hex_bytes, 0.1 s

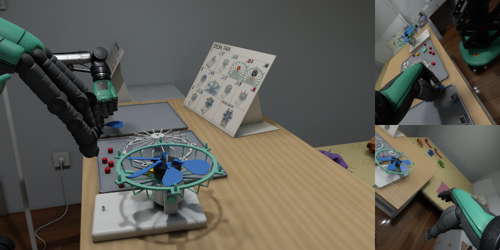R -151 120 274, 0 100 0, 92 0 40, 96, tips 15 -12 123, 21 106 124, 4 106 125, -13 107 122, -28 104 102. L -286 385 1081, 0 100 0, -29 0 96, 0, tips 15 -36 125, 16 -56 126, 7 -45 65, -10 -41 57, -22 -41 52. Base. Camera 442, 0 34 94, 100 1 0

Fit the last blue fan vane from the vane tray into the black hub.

8008008008008008000008008008008008008008008008008008008008008008007B86C679D80B7F87BBFF0800800800800800800800800800800800800800800800800800800
